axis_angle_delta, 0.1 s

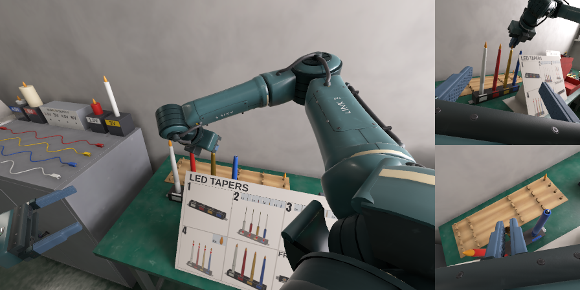R 467 -337 292, 22 -68 -70, -95 -31 1, 10. L 512 41 260, -5 -100 7, -100 5 -5, 110. Base. Head -39 34. Camera 98 -56 614, 64 -52 -56, -63 -78 0

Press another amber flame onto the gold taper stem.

right position: 0.0 0.0 -0.5; gripper: 0.0
left position: 0.0 0.0 0.0
base: 0.0 0.0 0.0
